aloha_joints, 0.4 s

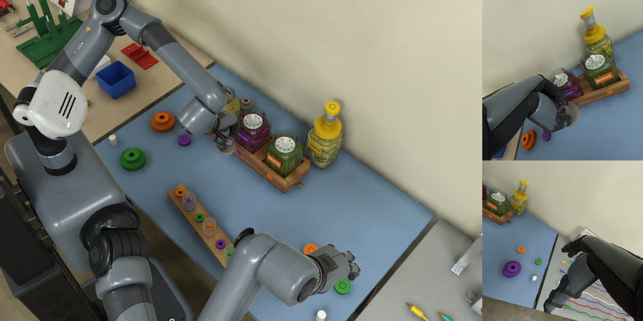R joints -39 76 83 121 100 -97 12, 338 -503 330, 0 0 -100, 100 0 0, 96, tips 17 -13 122, 29 106 123, 6 107 125, -18 107 121. L joints 115 43 -89 107 -98 90 -68, 459 -24 171, 0 -1 -100, -90 -43 0, 19, tips 17 -29 123, 25 -64 124, 6 -65 125, -13 -42 57. Torso joints 550. Base. Camera -1 -706 1207, 35 47 -81, 81 -58 1
[2.007, 0.754, -1.559, 1.873, -1.708, 1.565, -1.193, 0.19, 0.017, -0.029, 0.123, 0.025, -0.064, 0.124, 0.006, -0.065, 0.125, -0.013, -0.042, 0.057, -0.675, 1.319, 1.442, 2.117, 1.743, -1.686, 0.210, 1.00, 0.017, -0.013, 0.122, 0.029, 0.106, 0.123, 0.006, 0.107, 0.125, -0.018, 0.107, 0.121, 0.550, 0.000, 0.000, 0.000]

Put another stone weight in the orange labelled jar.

[1.990, 0.665, -1.516, 1.546, -1.730, 1.439, -1.601, 0.04, 0.018, -0.043, 0.119, 0.025, -0.058, 0.123, 0.006, -0.057, 0.122, -0.013, -0.041, 0.057, -0.675, 1.320, 1.442, 2.116, 1.744, -1.685, 0.210, 1.00, 0.017, -0.013, 0.122, 0.029, 0.106, 0.124, 0.006, 0.107, 0.125, -0.018, 0.107, 0.121, 0.550, 0.000, 0.000, 0.000]
